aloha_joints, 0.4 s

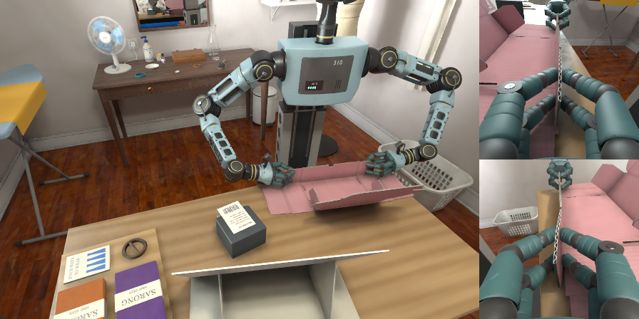R joints -9 57 -25 100 133 -67 -15, 318 -155 824, -7 97 -22, 100 5 -7, 0, tips 19 -6 130, 19 6 129, -19 8 131, -19 -5 130. L joints 23 76 -72 105 165 -52 -38, 304 163 825, 1 -97 -22, -100 -3 7, 0, tips 18 6 130, 19 -6 130, -19 -9 131, -19 4 131. Torso joints 678. Base. Camera 1134 -413 1520, -80 6 -60, 9 100 -2
[0.396, 1.329, -1.263, 1.833, 2.879, -0.909, -0.668, 0.00, 0.018, 0.006, 0.130, 0.019, -0.006, 0.130, -0.019, -0.009, 0.131, -0.019, 0.004, 0.131, -0.150, 0.999, -0.429, 1.748, 2.330, -1.171, -0.264, 0.00, 0.019, -0.006, 0.130, 0.019, 0.006, 0.129, -0.019, 0.008, 0.131, -0.019, -0.005, 0.130, 0.678, 0.000, 0.000, 0.000]

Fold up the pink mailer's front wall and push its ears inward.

[0.309, 1.332, -1.169, 1.917, 2.856, -0.751, -0.287, 0.00, 0.018, -0.014, 0.118, 0.019, 0.022, 0.112, -0.019, 0.023, 0.109, -0.019, -0.025, 0.111, -0.175, 1.106, -0.441, 1.778, 2.415, -1.063, 0.038, 0.00, 0.019, 0.013, 0.119, 0.019, -0.017, 0.114, -0.019, -0.025, 0.108, -0.019, 0.022, 0.111, 0.676, 0.000, 0.000, 0.000]
